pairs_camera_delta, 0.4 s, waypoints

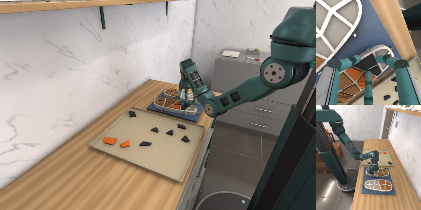R 175 -18 1135, 7 93 36, -9 37 -93, 45, tips 0 -31 153, 27 15 152, -27 15 152. Base. Camera 622, 1 -86 -51

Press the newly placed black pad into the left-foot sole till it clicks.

position x=-6 y=+4 z=-26 rotation rx=-1.2 ry=-1.9 rz=+4.1 thumb thumb_x=+0 thumb_y=+0 thumb_z=+0 index index_x=+0 index_y=+0 index_z=+0 middle middle_x=+0 middle_y=+0 middle_z=+0 | base forward=+0 left=+0 turn_left=+0.0
